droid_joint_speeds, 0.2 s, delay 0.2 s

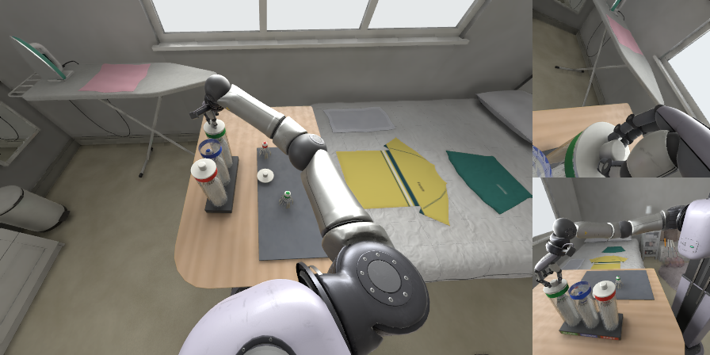R joints 79 17 116 59 55 68 -153, 681 -27 284, 0 4 -100, 98 21 1, 19, tips 13 21 104, 21 53 106, 5 53 105, -8 34 51. Torso joints 835. Base. Head -21 57. Camera 117 -26 734, 50 -19 -84, -36 -93 0

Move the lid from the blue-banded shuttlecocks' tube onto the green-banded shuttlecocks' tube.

[-0.11, 0.01, -0.06, -0.02, -0.04, -0.13, 0.02, 0.96, 0.000, 0.000, 0.000, 0.000, 0.000, 0.000, 0.000, 0.000, 0.000, 0.000, 0.000, 0.000, 0.000, 0.000, 0.000, 0.00, 0.00, 0.00]
